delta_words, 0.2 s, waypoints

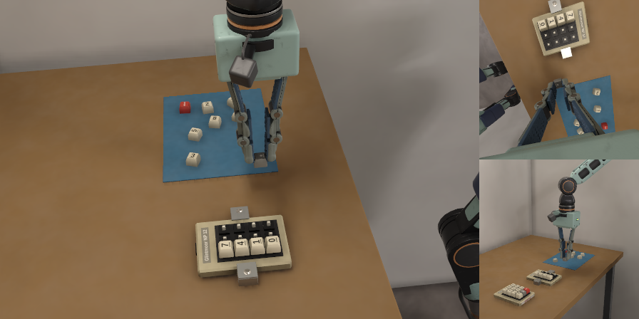R 4 510 623, 0 100 0, -100 0 -9, 16. Base. Camera 590, -3 65 76, 100 4 0

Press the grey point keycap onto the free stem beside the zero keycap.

R right 5 down 4 near 55 tipaway 0 close 5 B500500500
